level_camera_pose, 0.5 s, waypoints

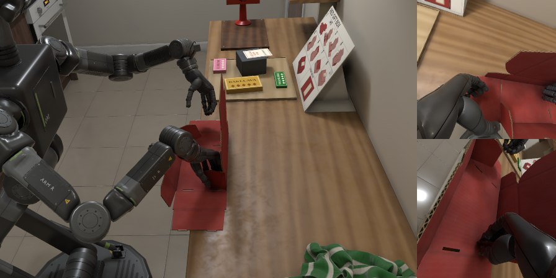R -46 867 991, 26 94 -22, 40 10 91, 0, tips 14 36 124, 22 48 124, 4 48 123, -12 48 120, -27 48 109. L -74 780 1281, -21 60 -77, -85 -51 -17, 68, tips 15 -5 125, 21 -89 125, 4 -89 125, -13 -89 121, -28 -90 109. Base. Camera 1746, -3 58 81, 100 5 0
R489717498526594478540510591000t500500500i500500500m500500500r500500500l500500500 L482695570479560423415449483068t500500500i500500500m500500500r500500500l500500500 B500500500

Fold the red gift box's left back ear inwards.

R488721497524594477539512591000t504528488i498489495m501496498r500499500l500499500 L502701572474557422421441484093t500512500i500487500m500488500r500488500l500489496
